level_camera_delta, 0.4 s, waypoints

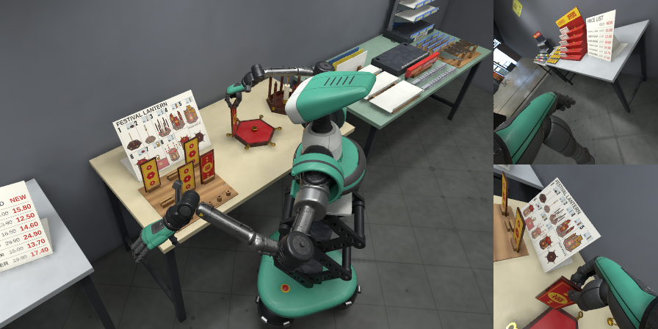R -35 1096 1538, -3 100 0, -97 -2 26, 2, tips 15 38 124, 24 55 125, 7 55 125, -10 43 56, -22 42 51. L -242 992 658, -1 100 0, 97 1 26, 96, tips 15 12 123, 21 -106 124, 4 -106 125, -13 -107 122, -28 -104 102. Base. Camera 1323, 2 69 72, 100 -3 0

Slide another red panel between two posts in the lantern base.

R500500500500500500499t502511497i499495498m499494497r500499500l501500500 L499500500 B471453544
